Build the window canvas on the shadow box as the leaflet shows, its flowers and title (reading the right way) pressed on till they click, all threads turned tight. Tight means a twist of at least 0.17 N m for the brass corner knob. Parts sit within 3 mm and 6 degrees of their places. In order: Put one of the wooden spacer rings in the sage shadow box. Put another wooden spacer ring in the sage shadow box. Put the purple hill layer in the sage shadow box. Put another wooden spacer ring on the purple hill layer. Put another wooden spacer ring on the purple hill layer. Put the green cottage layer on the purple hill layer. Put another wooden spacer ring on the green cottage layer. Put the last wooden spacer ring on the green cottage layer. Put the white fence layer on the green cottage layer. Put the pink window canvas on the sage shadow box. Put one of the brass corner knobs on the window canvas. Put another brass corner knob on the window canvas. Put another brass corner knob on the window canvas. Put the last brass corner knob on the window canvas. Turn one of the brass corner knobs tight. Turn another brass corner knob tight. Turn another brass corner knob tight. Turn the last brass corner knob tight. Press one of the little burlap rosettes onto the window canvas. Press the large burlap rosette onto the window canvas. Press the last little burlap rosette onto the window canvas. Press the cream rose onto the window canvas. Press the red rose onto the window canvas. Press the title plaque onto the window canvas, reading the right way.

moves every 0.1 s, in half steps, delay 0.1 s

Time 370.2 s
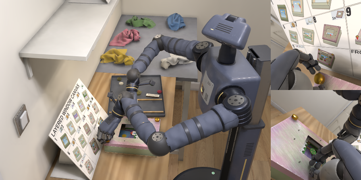C536 R493771560495596474487474404002t515540623i524556625m506556626r490540566l479539560e533718664 L464770523499600501574500567031t515477624i524430625m506430625r490460566l479461560e520723468

hold
hold
Lt500495500i500503500m501503500
L496504500i500504500m501504500
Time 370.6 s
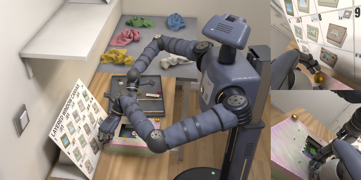C536 R493771560495596474487474404002t515540623i524556625m506556626r490540566l479539560e533718664 L464770523500600500569500573031t515477624i524430625m506430625r490460566l479461560e520724471

Rt500479504 L496504500500502500500t500495500i500504500
Lt500495500i500504500m500504500
Lt499500500i500504501m500504501
L496502500500502500500t500499499i500502500m500501500
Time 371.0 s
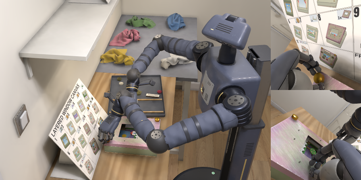C536 R493771560495596474486474404002t515540623i524556625m506556626r490540566l479539560e533718664 L464770523500600500569500572022t515472625i524435625m507434625r490460566l479461560e520724471

L496502500500504500500t500495498r500500499l500500499
Rt500478504 L498502500500510498500t501490497i499502498m499501498r500500497l500500497
L498502500500538498500t501488497i499503498m499504498l501500497
L496502500500568500500i499504499r500500497
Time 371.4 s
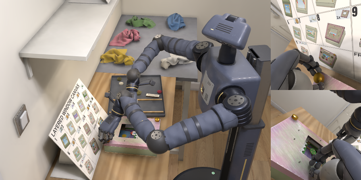C536 R493771560495596474486474404002t515540624i524556625m506556626r490540566l479539560e533718664 L464771524500600500572500569020t515471624i524436625m506435625r490460565l478461559e520724470

L496500498500586500500r500500497l501499498e524482424
Rt500477504 L496500498502594500500t500491498l501500498
L494502500502596500500t499491498r500500497l500500498
L494502500502596500500r500500497l500500498e531484436
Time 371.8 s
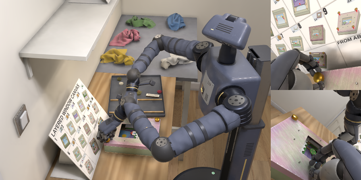C536 R493771560495596474487474404002t515539624i524556625m506556626r490540566l479539560e533718664 L464771523500600500598500519018t517469624i523436625m506436624r490460561l479460555e524721456

L496500500500590500500
L496500500500584500500r500499498l500499498
L494500502502576500500
Rt500478503 L494500502502568500500
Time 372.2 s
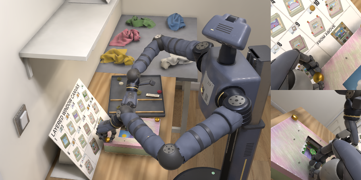C536 R493770560495596474487474404002t515539624i524556625m506556626r490540566l479539560e533718664 L464771523500600499589499455018t516469624i523436625m506436624r490460558l479460553e529718445

L494500502502564500500t498491497r499499498l500499499
L494502502502562500500
L496502502502564500500
L496500502500566498500r500498499
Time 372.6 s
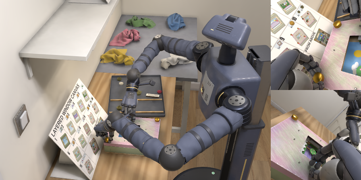C536 R493771560495596474487474404002t515539624i524556625m506556626r490540566l479539560e533718664 L464771523500600499558500419018t516470624i523436625m506436624r490459556l478459552e530718445

Rt500477503 L496500502500570498500
L496500504500572498500
L496500504502572500500
L498500504502570500500e467494562
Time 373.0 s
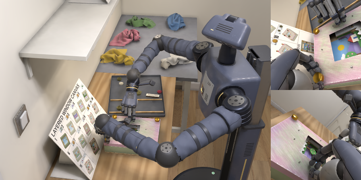C536 R493771560495597474487474404003t515539623i524556625m506556626r490540566l479539560e533718664 L464771523500600499512499401018t515469624i523436625m506436624r490457556l478458551e526721452

Rt500478504 L498500504500560498500
L498500504498546498500
L498500504498526498500
L498500504500510500500
